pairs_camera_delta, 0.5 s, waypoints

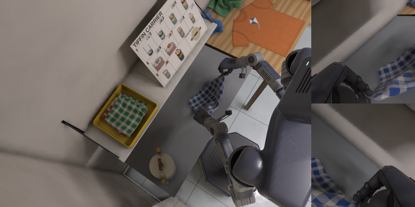R 411 -183 1417, 1 39 92, -91 -37 17, 0, tips 14 38 125, 25 46 124, 6 50 125, -10 43 56, -22 42 51. L 274 75 1346, 17 20 97, 65 71 -26, 0, tips 14 -39 125, 24 -51 126, 6 -51 125, -11 -43 56, -22 -42 51. Base. Camera 1484, -13 -34 -93

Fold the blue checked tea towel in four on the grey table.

R: position x=-5 y=+33 z=-28 rotation rx=-0.8 ry=-1.3 rz=-2.9 grip=+1 thumb thumb_x=+4 thumb_y=+23 thumb_z=-9 index index_x=-5 index_y=-8 index_z=-3 middle middle_x=-1 middle_y=-10 middle_z=-5 ring ring_x=+0 ring_y=-1 ring_z=+0 little little_x=+0 little_y=+0 little_z=+0 | L: position x=-26 y=+28 z=-28 rotation rx=+0.9 ry=+1.3 rz=+2.5 thumb thumb_x=+3 thumb_y=-21 thumb_z=-8 index index_x=-3 index_y=+11 index_z=-4 middle middle_x=-1 middle_y=+7 middle_z=-4 ring ring_x=+0 ring_y=+0 ring_z=+0 little little_x=+1 little_y=+0 little_z=+1 | base forward=+0 left=+0 turn_left=+0.0
